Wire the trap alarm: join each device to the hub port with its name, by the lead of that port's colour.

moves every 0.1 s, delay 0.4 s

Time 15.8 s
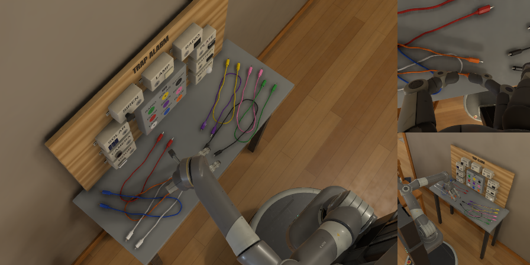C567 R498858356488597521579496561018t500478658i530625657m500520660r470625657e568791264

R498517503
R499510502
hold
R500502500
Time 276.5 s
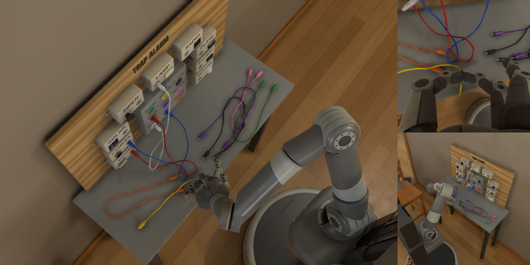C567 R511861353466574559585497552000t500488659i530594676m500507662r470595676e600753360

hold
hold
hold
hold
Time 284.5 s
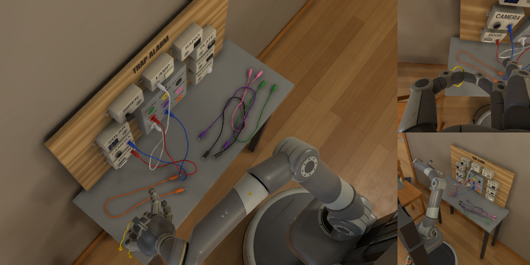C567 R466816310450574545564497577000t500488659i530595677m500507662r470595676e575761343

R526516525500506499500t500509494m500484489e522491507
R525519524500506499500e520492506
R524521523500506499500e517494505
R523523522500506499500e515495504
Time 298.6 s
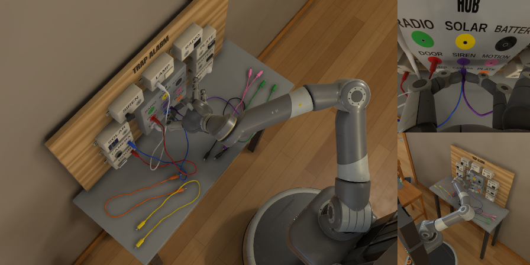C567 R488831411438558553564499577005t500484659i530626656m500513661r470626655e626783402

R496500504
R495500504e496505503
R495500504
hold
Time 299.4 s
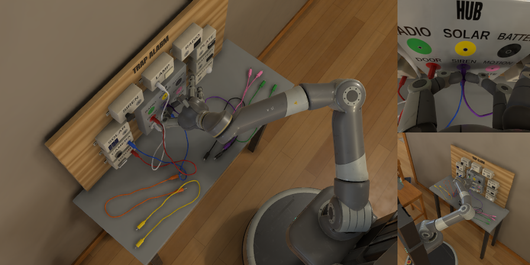C567 R485831413438558553564499577005t500484659i530626656m500513661r470626655e623785403

R499500501t500492499i500499501m500508499r500498502
Rt500490499m500510498
R500500500t500489500m500512499
Rt500492500m500505500
R501500499t500495500m500500501
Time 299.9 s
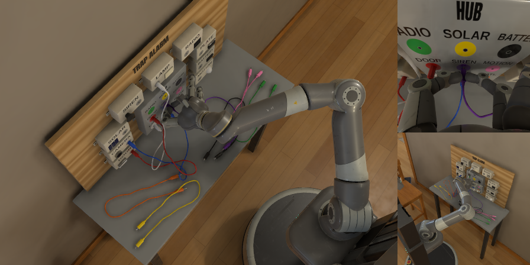C567 R485831413438558553564499577005t500484658i530626656m500513661r470626655e623785403

R501500499
R503500497t500499500
R506501495501500501500t500501501
R508503494504500505500
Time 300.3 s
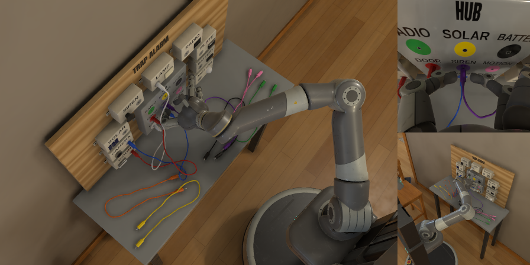C567 R485831414438558553564499577026t500474657i530625657m500523659r470625657e623785403

R508505494506499508500t500502501e512507505
R507508495508499510500t500503500e510514509
R504508497509499511500t500503500
R501505498505499508500
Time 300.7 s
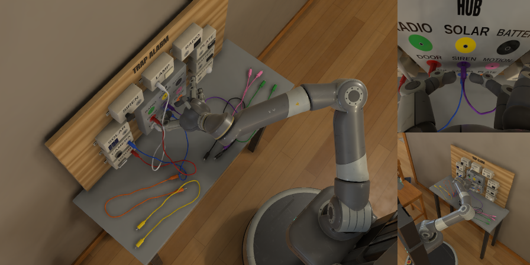C567 R487831412437556553564499577025t500473658i530625657m500521660r470625657e624784403

hold
hold
hold
hold
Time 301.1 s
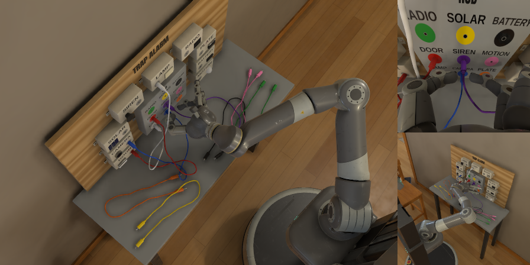C567 R489834410429540558563500578023t500476658i530625657m500521660r470625657e629789406

hold
hold
R501499499501500500500t500504500m500495500
hold
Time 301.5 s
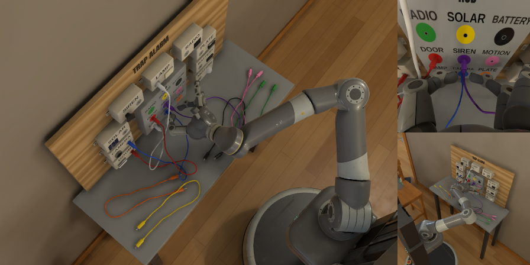C567 R489834410428539558563500578022t500476658i530625657m500521660r470625657e629790407

Rt500504500m500495500
Rt500504500m500495500
Rt500504500m500495500
Rt500504500m500495500
Rt500504499m500495500
Rt500504499m500495500
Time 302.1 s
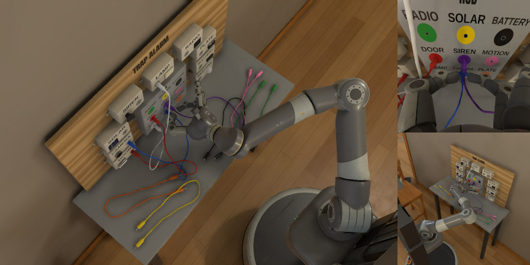C567 R489833410428539558563500578014t500480658i530625657m500517660r470625657e629790406

R499500501t500504500m500495500
R497500503t500505500m500495500
R494499505m500498500
R492499506t500503498i500499501m500494497r500499501
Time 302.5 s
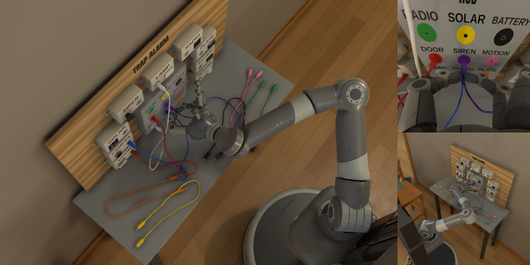C567 R489833410428539558563500578004t500484658i530625657m500511660r470625657e629790406

R491499508t500508494i500496504m500484490r500494505
R491500509t500513492i500492507m500476485r500493506
R490500509t500515491i500491507m500475484r500492506
R491499508t500514492i500492507r500492506
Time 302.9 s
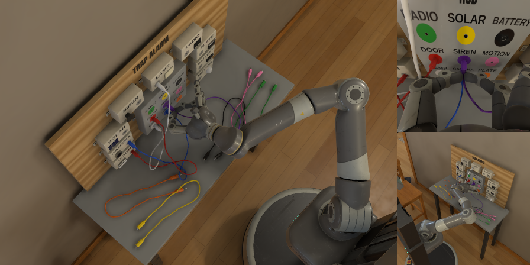C567 R489833411428539558563500578000t500486659i530625657m500510662r470625657e629790407

R490500509i500492506r500492506
Ri500492505r500492505
R492499508i500492505r500492505
R494499506i500493504r500492505
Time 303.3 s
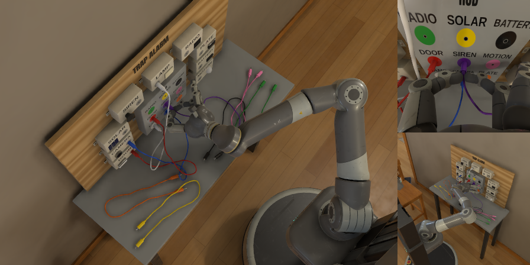C567 R487833412428539558563500578001t500486657i530618663m500511660r470618663e628790406

R496500504i500493504r500492505e498502501
R499500502i500493504r500492504e500502501
R499500501e500501500
Ri500496502r500496502e499500500
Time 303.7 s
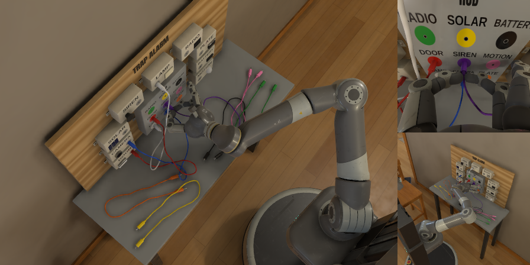C567 R487833412428539558563500578001t500487657i530608670m500511660r470608670e628790406

Rr500496501
hold
Ri500498501r500498501
hold
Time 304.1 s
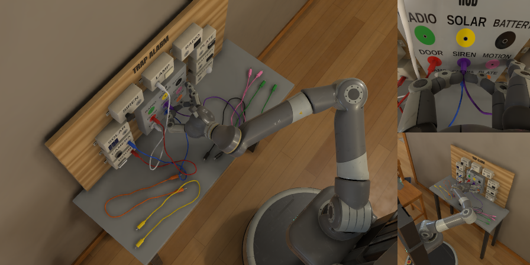C567 R487833412428539558563500578001t500486658i530600674m500510661r470598675e628790407

hold
R499500501t500509494i500506496m500483489r500508496
R500500500t500499498i500519488m500497496r500519490
Rt500493501i500521487m500508499r500522486
R500500499t500492501i500519487m500511500r500520486
R501500499t500492501i500512491m500511501r500511491
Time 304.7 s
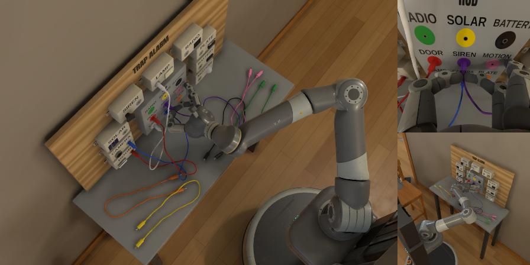C567 R487833412428539558563500578001t500486658i530597676m500510661r470595676e628790407

R503499498t500496500m500505501r500509492
R512496493500500499500m500501500
R523491486500500498500m500499500r500503497e518487493
R535485482499500496500i500502498r500504496e530480489
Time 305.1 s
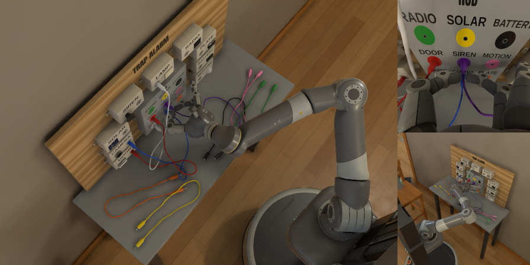C567 R487833412428539558563500578011t500482658i530618663m500516659r470616665e628790407

R544483481497499493500e540475483
R552483482494498489500t500501500e550477480
R554486484492496486500r500503497e554488482
R550494487493488485500e557513494
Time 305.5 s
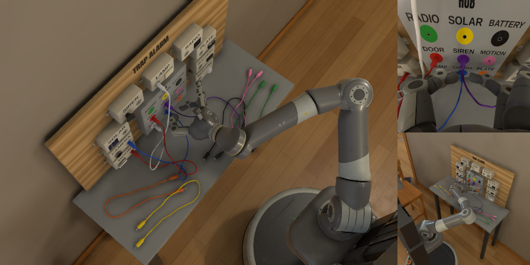C567 R493831408429540558563499578019t500478658i530623658m500520660r470621660e632787405

R546502490494480486500e557537505
R540506495496476489500r500503497e550552511
R533507496499473492500e540560513
R527509498500472494500e529562512
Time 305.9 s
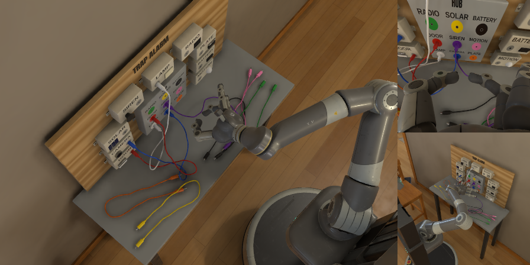C567 R515825400434554552560496580018t500478658i530623659m500520660r470621660e653779398

R522511501500473497500r500503497e519564511
R518513503500473499500e512565510
R516516504501473500500r500503497e504563508
R515520505501472502500r500506495e500564505
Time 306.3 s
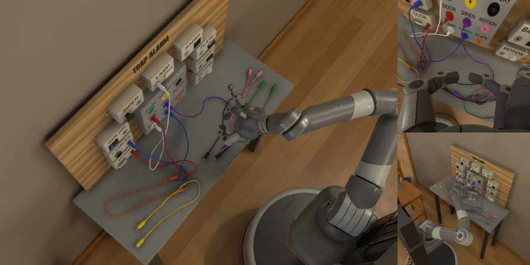C567 R532827397430567527528491596018t500478658i530623659m500520660r470620661e675799401

R513523505500471503500e493564504
R511528506499469504500r500505496
R507533505498466505500r500503497
R502537506497467506500
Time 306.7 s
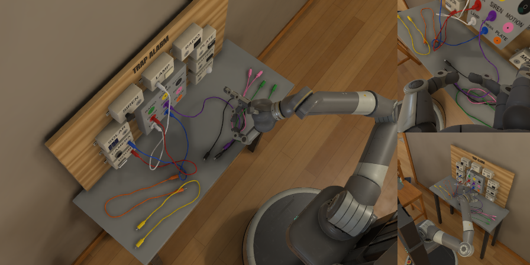C567 R541832397427568498488489599018t500478658i530623659m500520660r470618663e681827406

R496539506496470505500
R493534506496476504500e467522506
R492526505497483503500
R494516503499491501500
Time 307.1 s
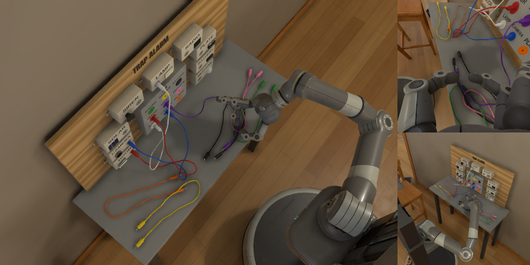C567 R546844398431562463445487582018t500478658i530623659m500520660r470623658e676854407

R497506501500497500500
hold
hold
hold
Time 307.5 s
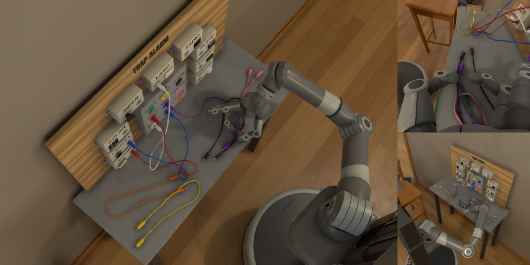C567 R544858400445554436419486557018t500478658i530623659m500520660r470625657e663865408

R501501496500506500500e513502495
R501503492499512500500e522507490
R499506488499514500500e524508488
R494510485500512500500e521504490
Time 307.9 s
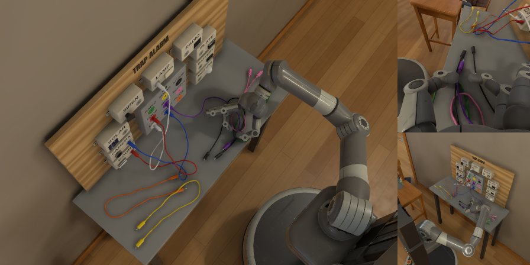C567 R543860400447554435418486555018t500478658i530623659m500520660r470625657e661865409

R491511485500508500500e514500494
R490511488500504500500e505501497
R492510492e501501499
R495508495e501499500
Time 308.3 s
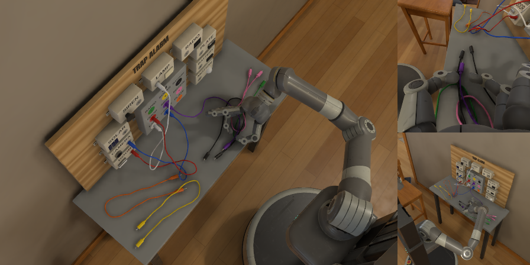C567 R543862397439554442426487566018t500478658i530623659m500520660r470625657e668867406

R498504498e502498500
hold
hold
hold
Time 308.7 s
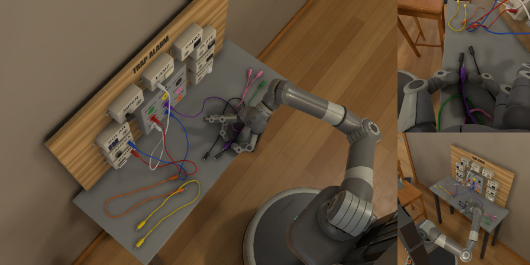C567 R539866392435554447431487571018t500478658i530623659m500520660r470625657e672868404

Rt500505500i500502498m500495500
hold
Rm500495500
Rt500504500m500495500
Rm500495500
